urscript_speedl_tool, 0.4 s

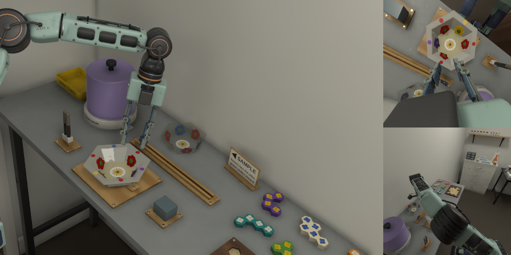R -67 833 1071, -16 97 -17, -99 -16 -1, 40. Base. Camera 1724, 7 59 81, 99 -11 0

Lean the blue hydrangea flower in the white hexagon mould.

speedl(in_tool([-0.067, -0.030, -0.018, 0.21, -0.06, -1.98]), a=5)
rq_move(181)
set_base([0.000, 0.000, 0.000])
